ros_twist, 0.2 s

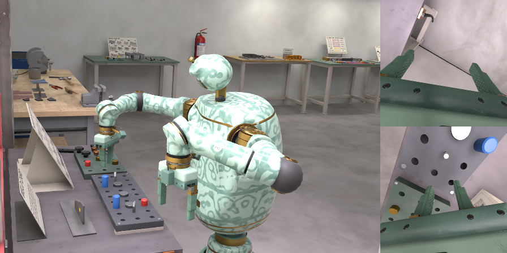R 437 -285 98, 0 1 -100, 71 71 1, 39. L 390 399 196, -1 0 -100, -34 94 0, 110. Base. Camera 819 1518 728, -37 -90 -25, -93 36 6

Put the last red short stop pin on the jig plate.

right_twist: {linear: {x: 0.065, y: -0.251, z: -0.030}, angular: {x: 0.00, y: 0.00, z: 0.00}}
right_gripper: {position: 0.039}
left_twist: {linear: {x: 0.000, y: -0.002, z: 0.001}, angular: {x: 0.00, y: 0.00, z: 0.00}}
left_gripper: {position: 0.110}
cmd_vel: {linear: {x: 0.000, y: 0.000}, angular: {z: 0.00}}
